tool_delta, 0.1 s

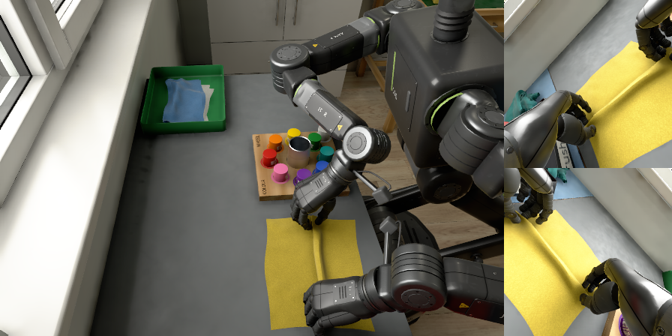R 142 671 447, 8 100 2, -95 8 -29, 9, tips 15 35 124, 21 60 125, 4 59 125, -13 57 122, -28 58 110. L 148 668 244, 8 100 -1, 99 -8 -12, 16, tips 15 -36 124, 21 -79 126, 4 -57 125, -12 -60 122, -28 -61 109. Base. Camera 687, 0 74 67, 100 0 0

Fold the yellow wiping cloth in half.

R500500500497500500492t500504500i500496500m500495500r500494500l500494500 L500500501502500500495t500498500i500500500m500503500r500505500l500506500 B500500500
